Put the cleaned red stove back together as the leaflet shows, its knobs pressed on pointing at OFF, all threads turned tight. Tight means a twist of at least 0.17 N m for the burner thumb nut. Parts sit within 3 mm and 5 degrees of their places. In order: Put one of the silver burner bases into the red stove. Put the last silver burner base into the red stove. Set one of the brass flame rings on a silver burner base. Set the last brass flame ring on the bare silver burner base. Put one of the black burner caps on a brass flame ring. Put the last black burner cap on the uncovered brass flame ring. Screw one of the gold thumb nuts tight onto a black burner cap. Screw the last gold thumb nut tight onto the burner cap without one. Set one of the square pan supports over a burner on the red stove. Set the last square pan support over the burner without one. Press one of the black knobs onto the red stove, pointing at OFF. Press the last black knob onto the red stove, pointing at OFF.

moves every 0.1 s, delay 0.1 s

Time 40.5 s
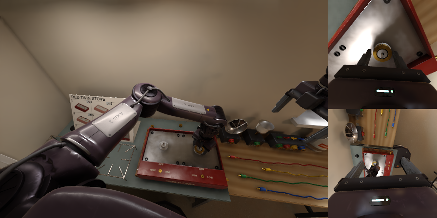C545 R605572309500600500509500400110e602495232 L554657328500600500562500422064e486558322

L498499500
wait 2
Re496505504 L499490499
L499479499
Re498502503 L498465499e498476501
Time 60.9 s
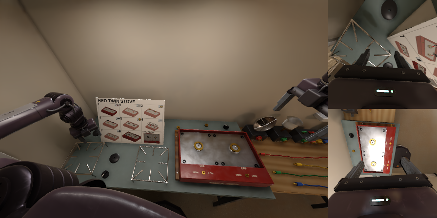C545 R605570309500600500509500400110e603494232 L398646339498600503578499563071e378556269

L456499515498487500500
L477499531499489499500
L496503545500490499500
L506516547499491500500
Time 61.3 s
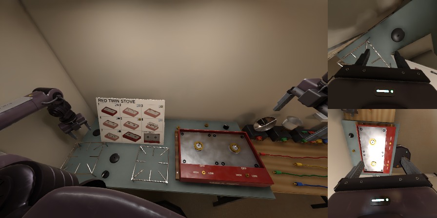C545 R606570309500600500509500400110e603494233 L379646347500600501564500577071e380554276

L507529540499493500500
L505528525500496500500
L503521510501498500500
L501510502
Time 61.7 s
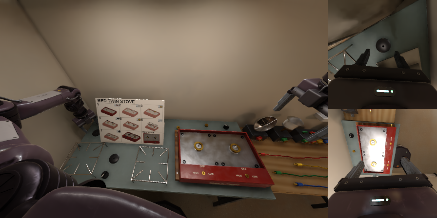C545 R605570309500600500509500400110e602494231 L381657364500600499555501584071e390554296

L500502499
hold
hold
hold
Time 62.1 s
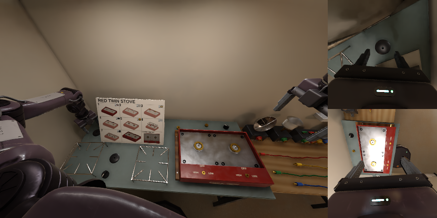C545 R605570309500600500509500400110e603494232 L381659365501600500555500584071e391555299

hold
L501498498
L502498497
L502498498
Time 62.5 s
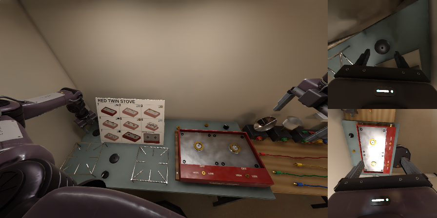C545 R605570309500600500509500400110e603494232 L381659364500600500555500584071e391555298

hold
hold
hold
L501504498
L500511498
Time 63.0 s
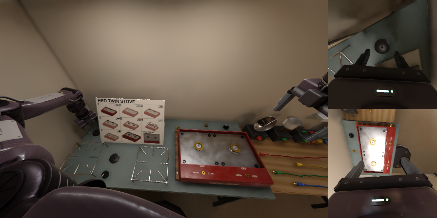C545 R605570309500600500509500400110e603494232 L381659364500600500555500584071e391555298

L500519499
L500524499
L501521499
L501514499
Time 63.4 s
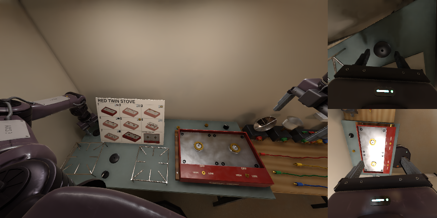C545 R605570309500600500509500400110e603494232 L381667365500600500555500584071e393558301

L500506499
hold
hold
L501499498500500500473
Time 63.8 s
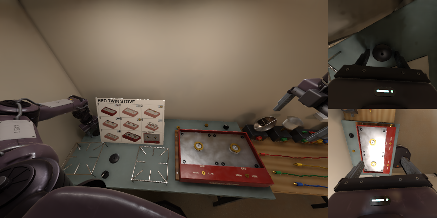C545 R605570309500600500509500400110e603494232 L381671365500600500555500584071e394560303

hold
hold
hold
hold
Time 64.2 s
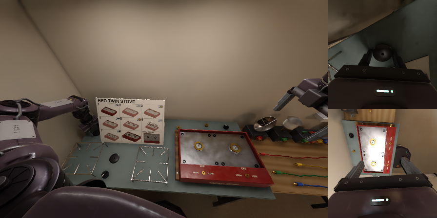C545 R605570309500600500509500400110e603494232 L381671364500600500555500584056e394560303

hold
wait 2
L500490498
L499478496500501500500
L496461490500503501500
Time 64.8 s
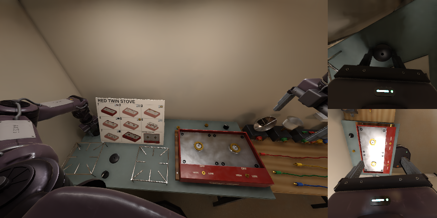C545 R605570309500600500509500400110e603494231 L381670364500600500555500584055e394559302

L494449483500506500500
L492449477500508500500
L491456474500509500500
L493473470500508500500
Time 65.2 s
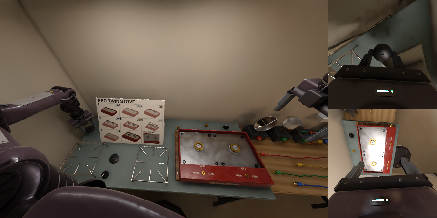C545 R605570309500600500509500400110e603494231 L379654359500600500560500580055e385554289

L499490469499508500500
L518498477499510500500
L538499487500512500500
L553498492500513500500
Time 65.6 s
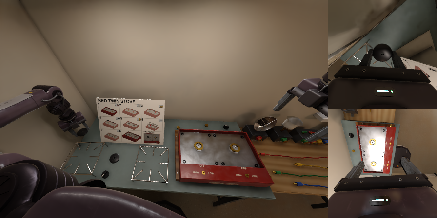C545 R605570309500600500509500400110e603494232 L380644347500600500572500570055e381553277

L561498493500515500500
L564499493500516500500
L564499492500516499500
L563499493500517499500
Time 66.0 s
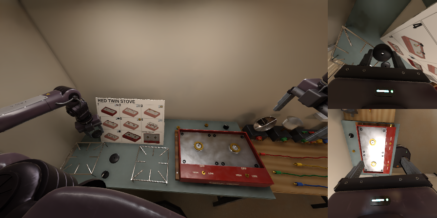C545 R606570309500600500509500400110e603494232 L402644345499600500584500554055e381553278

L563499493500518500500
L563499493499518500500
Re499500502 L564499493500518500500e522497539
L564499493500518499500e526495541
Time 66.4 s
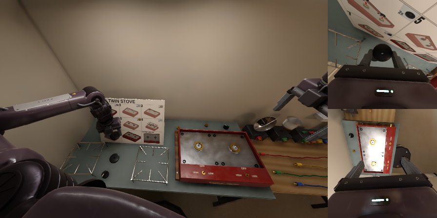C545 R605570309500600500509500400110e603494232 L430644342499600500595500530055e386553290

L563497493500518499500e532495541
L563499492500518500500
L563499493500518500500
L563499493500518500500
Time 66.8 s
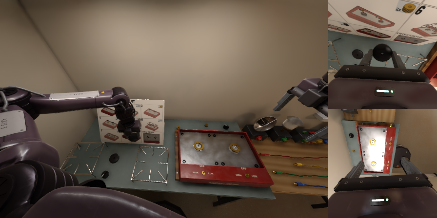C545 R605570309500600500509500400110e602494232 L461644339500600500600500500055e399551309

L563499493500518499500e551497534
L563499492500517499500
L562498493500516500500
L563499493500516500500
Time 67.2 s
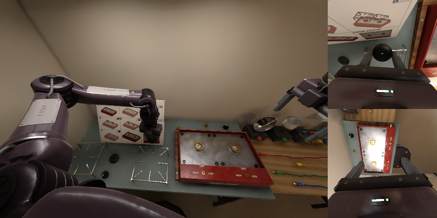C545 R605571309500600500509500400110e602494231 L489644337500600500596500473055e421551324

L563499493500515499500e561499514
L563499493500513499500e564491508
L563498494501513500500e566490502
L562499493501512500500e564497496
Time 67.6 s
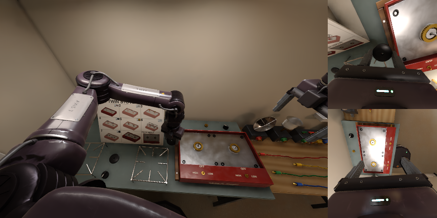C545 R605571309500600500509500400110e602494231 L517645334500600499588500452055e448550330

L561498493500510499500e561501490
L557498494500508499500
L549500494501507500500
L531504496501504499500
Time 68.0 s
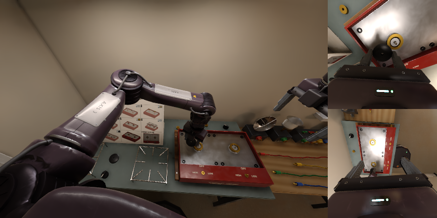C545 R605570308500600500509500400110e602494231 L541644332500600499580500439055e475549327

L514507498500502499500
L503506500
hold
hold
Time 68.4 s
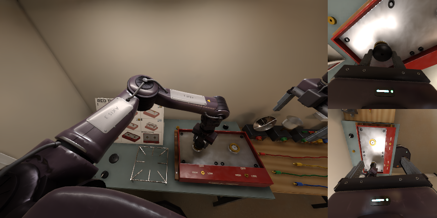C545 R605571309500600500509500400110e601494231 L553647331500600500576500435055e484552323

hold
hold
hold
L497499499
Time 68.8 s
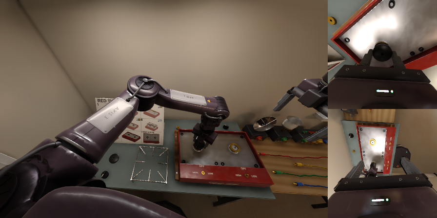C545 R605571308500600500509500400110e602494231 L553647331500600500576500435055e484552323

hold
L497499500
R498499499
hold
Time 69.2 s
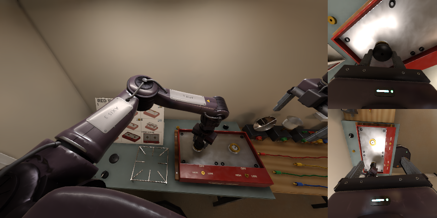C545 R605571309500600500509500400110e602494231 L553647331500600500576500435055e484552323

hold
hold
L498501499
L498503499
L499504499
